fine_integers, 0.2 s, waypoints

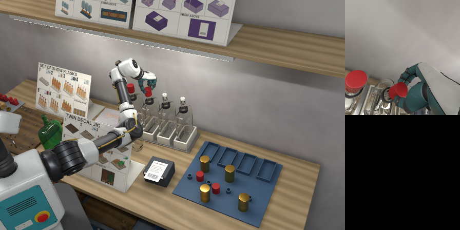R 439 -694 307, 1 0 -100, 29 -96 0, 27, tips 15 25 124, 24 68 125, 5 68 125, -10 41 57, -22 42 51. Base. Camera -881 -136 1328, 68 -35 -65, -52 -85 -8
43859,-69352,30693,31068,4641,222,2744,1484,2550,12407,2382,6788,12512,535,6801,12517,-985,4139,5673,-2200,4195,5125,0,0,0

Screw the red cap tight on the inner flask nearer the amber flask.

44003,-69172,30305,31325,-2468,15,1240,1787,5224,11511,2202,5619,12211,528,5454,12047,-988,4187,5605,-2171,4202,5122,0,-6,4
